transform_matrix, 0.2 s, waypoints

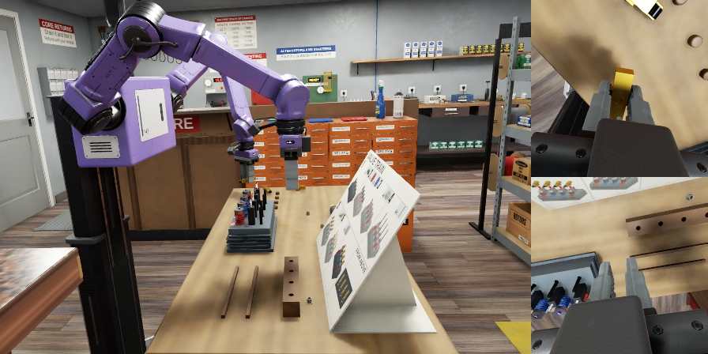R 578 -243 230, 0 0 -100, 8 -100 0, 18. L 347 324 92, 1 0 -100, 79 -62 0, 23. Base. Camera 663 -1134 474, -16 96 -25, 99 15 -5
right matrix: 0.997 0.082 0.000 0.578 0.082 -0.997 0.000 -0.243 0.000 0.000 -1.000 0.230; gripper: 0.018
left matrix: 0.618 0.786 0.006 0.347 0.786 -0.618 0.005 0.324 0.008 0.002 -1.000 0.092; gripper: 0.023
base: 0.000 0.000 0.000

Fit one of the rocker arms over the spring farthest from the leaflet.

right matrix: 0.997 0.083 0.000 0.578 0.083 -0.997 0.000 -0.244 0.000 0.000 -1.000 0.229
left matrix: 0.739 0.674 0.003 0.365 0.674 -0.739 -0.004 0.266 -0.001 0.005 -1.000 0.127; gripper: 0.000
